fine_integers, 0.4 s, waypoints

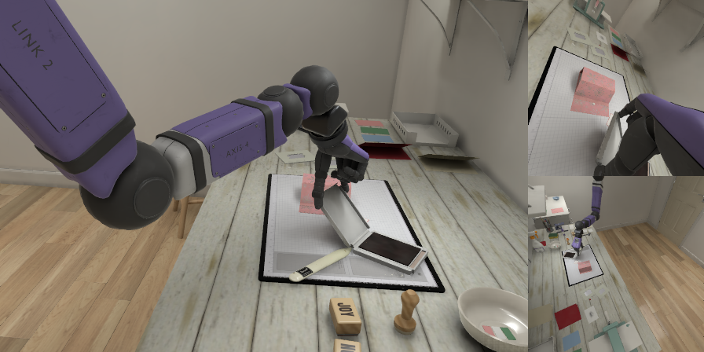R 582 -154 85, -7 -5 -100, 98 -21 -6, 53, tips 14 -3 122, 15 97 121, 7 32 71, -8 29 65, -17 31 57. Base. Camera -155 -371 434, 83 41 -39, 46 -89 4
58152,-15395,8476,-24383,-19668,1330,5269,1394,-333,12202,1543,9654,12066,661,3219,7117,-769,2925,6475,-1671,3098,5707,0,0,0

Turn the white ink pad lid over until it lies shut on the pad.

57967,-16696,9508,-23410,-19129,-632,3785,1462,605,12279,1573,9004,12199,657,3216,7140,-805,2911,6380,-1600,3098,5787,20,10,-2
